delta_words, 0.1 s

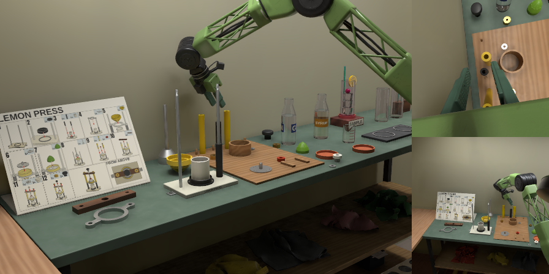R 36 357 1815, 41 84 36, 67 0 -75, 40. Base. Camera 536, -1 25 97, 100 3 0

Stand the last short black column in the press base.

R down 6 B500500500
